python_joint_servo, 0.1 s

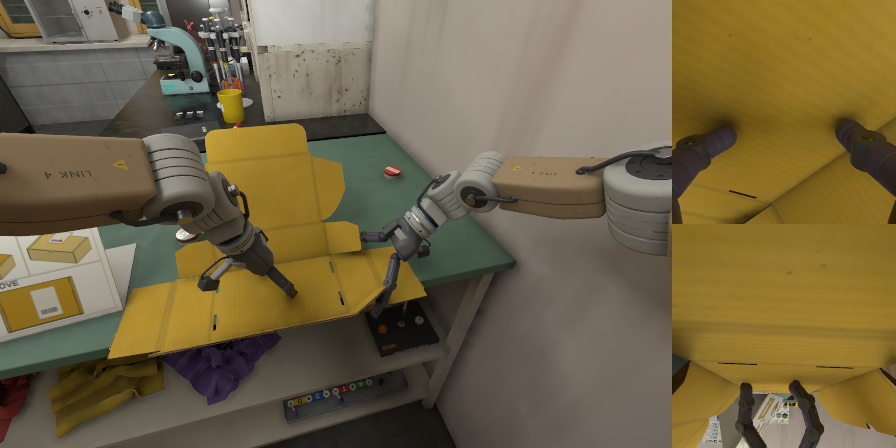R joints 97 28 -120 62 -24 51 -32, 518 -142 9, -3 74 -67, -100 -4 0, 126, tips 0 -97 131, 0 96 133. L joints 113 -4 -128 68 -39 22 32, 525 13 18, 21 -27 -94, 79 61 0, 65, tips 0 42 146, 0 -39 146. Torso joints 381. Base. Head -12 38. Camera 120 -19 463, 77 -16 -62, -21 -98 0
right.servo_j([1.686, 0.495, -2.102, 1.079, -0.424, 0.885, -0.563])
right.gripper.move(0.126)
right.move_thumb(0.000, -0.097, 0.131)
right.move_index(0.000, 0.096, 0.133)
left.servo_j([1.964, -0.077, -2.238, 1.188, -0.674, 0.388, 0.554])
left.gripper.move(0.065)
left.move_thumb(0.000, 0.042, 0.146)
left.move_index(0.000, -0.039, 0.146)
torso.move(0.381)
base.move(0.000, 0.000, 0.000)
head.move(-0.208, 0.661)

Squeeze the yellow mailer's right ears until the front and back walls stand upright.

right.servo_j([1.722, 0.502, -2.103, 1.114, -0.447, 0.870, -0.553])
right.move_thumb(0.000, -0.089, 0.136)
right.move_index(0.000, 0.089, 0.137)
left.servo_j([1.952, -0.083, -2.240, 1.188, -0.671, 0.382, 0.556])
left.gripper.move(0.075)
left.move_thumb(0.000, 0.039, 0.146)
left.move_index(0.000, -0.052, 0.147)
